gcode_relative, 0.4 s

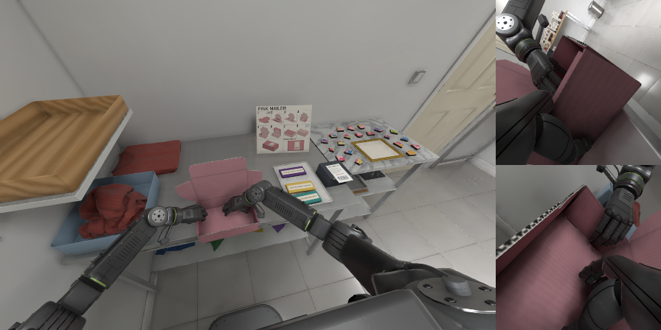R 500 -47 852, 15 -1 -99, 14 99 1, 81, tips 10 -6 105, 17 88 104, 2 87 104, -11 86 102, -24 84 88. L 498 113 860, 32 -11 -94, -4 99 -13, 5, tips 13 -31 103, 17 -48 104, 4 -49 104, -11 -50 102, -23 -52 92. Base. Camera 127 -17 1522, 69 -15 -70, -21 -98 0

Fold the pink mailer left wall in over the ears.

T1 G91 G1 X0.0 Y0.0 Z0.0 A0.0 B0.0 C0.0 S66.0
T2 G91 G1 X1.6 Y-0.7 Z-1.1 A5.1 B-9.6 C0.3 S0.0
T2 M100 (thumb) -1.2 4.2 2.0
T2 M100 (index) 0.1 -2.1 0.5
